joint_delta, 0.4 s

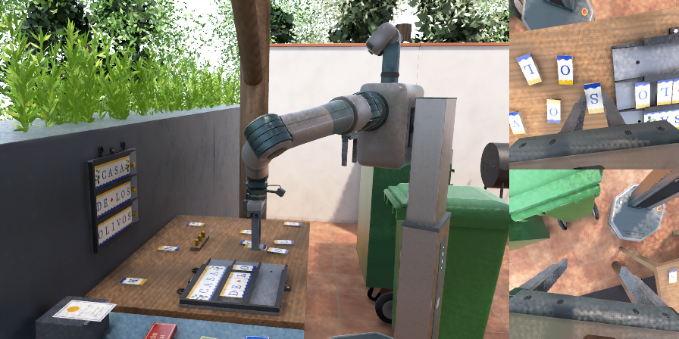R joints 88 88 -92 142 -93 87 -126, 345 -414 1036, 0 0 -100, 0 100 0, 128. L joints 60 80 -97 130 61 -66 83, 352 418 851, 0 0 -100, -44 90 0, 37. Torso joints 800. Base. Camera -401 1556 1367, 55 -82 -18, -83 -56 1

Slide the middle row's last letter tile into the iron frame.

R500499500499500500500500 L482561501442533562382464 B500500500
